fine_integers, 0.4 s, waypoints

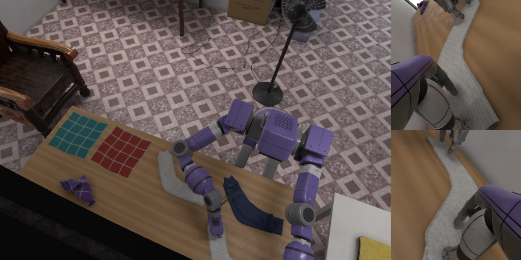R 551 -81 822, 0 0 -100, 84 54 0, 25, tips 15 19 124, 15 74 125, 6 44 74, -10 40 66. L 697 162 826, 22 -1 -98, 6 100 0, 24, tips 15 -19 125, 15 -74 126, 6 -43 74, -10 -40 66. Base. Camera 826 -91 2184, -47 -21 -86, -42 91 1
55059,-8054,82248,-15017,-27591,81,2482,1486,1928,12399,1533,7450,12545,616,4369,7416,-1002,4006,6634,69698,16235,82639,825,29225,-102,2442,1480,-1928,12465,1526,-7407,12574,626,-4334,7382,-1005,-4037,6614,0,0,0

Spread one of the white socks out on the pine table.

55062,-8047,82251,-14871,-27686,94,2468,1493,1939,12400,1526,7456,12542,663,4375,7378,-1000,4006,6645,70628,17092,82435,724,28669,-37,2405,1477,-1962,12479,1548,-7465,12527,622,-4342,7305,-1005,-4039,6529,-58,15,1
